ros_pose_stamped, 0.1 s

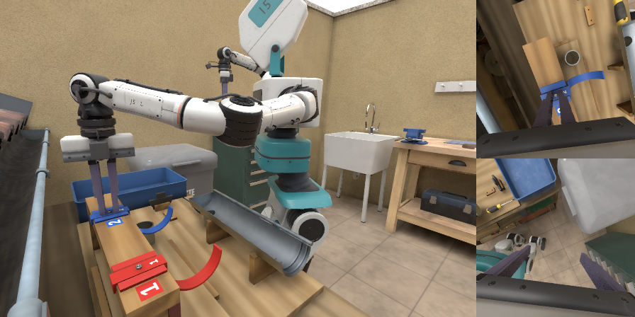R 261 -355 422, 0 0 -100, 0 -100 0, 128. L 549 418 200, -1 0 -100, -93 -38 1, 15. Base. Camera 302 930 438, -9 -97 -24, -100 9 1
right_pose: {position: {x: 0.2608, y: -0.3548, z: 0.4219}, orientation: {x: -1.000, y: 0.000, z: 0.000, w: 0.000}}
right_gripper: {position: 0.1280}
left_pose: {position: {x: 0.5495, y: 0.4182, z: 0.2000}, orientation: {x: 0.830, y: -0.558, z: -0.002, w: 0.004}}
left_gripper: {position: 0.0153}
base: {forward: 0.0000, left: 0.0000, turn_left: 0.000}

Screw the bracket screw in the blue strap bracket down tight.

left_pose: {position: {x: 0.5496, y: 0.4183, z: 0.2002}, orientation: {x: 0.901, y: -0.434, z: -0.001, w: 0.004}}
left_gripper: {position: 0.0003}
